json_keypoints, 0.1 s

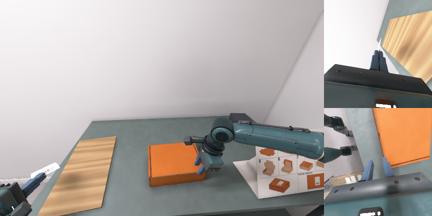R 421 -141 158, 6 17 -98, 99 10 8, 27. L 359 439 178, 96 7 -26, -25 -11 -96, 0. Base. Head 1 30. Camera 120 2 606, 87 1 -50, 2 -100 0
{"right": {"points": [413.6, -162.4, 276.3, 397.7, -143.9, 156.5, 444.1, -139.0, 160.3]}, "left": {"points": [243.8, 430.0, 208.8, 356.9, 437.6, 168.3, 362.0, 439.9, 187.9]}, "base": [0.0, 0.0, 0.000], "head": [0.017, 0.523]}

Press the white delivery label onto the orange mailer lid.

{"right": {"points": [437.2, -169.6, 276.6, 419.0, -147.1, 157.8, 465.4, -142.0, 160.9]}, "left": {"points": [259.7, 381.9, 209.8, 372.9, 374.7, 169.3, 378.2, 376.3, 188.9]}, "head": [0.018, 0.523]}
